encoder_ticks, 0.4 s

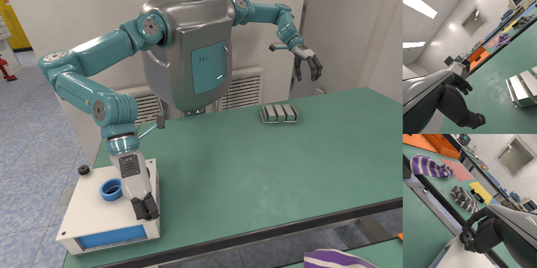R joints 38 83 -33 93 59 -56 43, 505 -566 106, 0 0 -100, 89 -46 0, 6, tips 2 31 124, 26 60 125, 7 45 69. L joints 53 79 -61 139 26 -46 59, 461 239 132, 32 -11 -94, -88 33 -34, 61, tips 15 -9 125, 21 -85 125, 4 -85 125. Torso joints 263. Base. Camera 819 -666 503, -62 53 -57, 69 72 -8
2477,2988,1670,3108,2719,1410,2533,6,2,31,124,26,60,125,7,45,69,2654,2948,1354,3632,2342,1527,2724,61,15,-9,125,21,-85,125,4,-85,125,263,0,0,2048

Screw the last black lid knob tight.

2478,2987,1670,3108,2719,1408,2533,17,9,23,124,21,69,125,7,45,68,2654,2948,1354,3632,2342,1527,2724,61,15,-9,125,21,-85,125,4,-85,125,263,0,0,2048
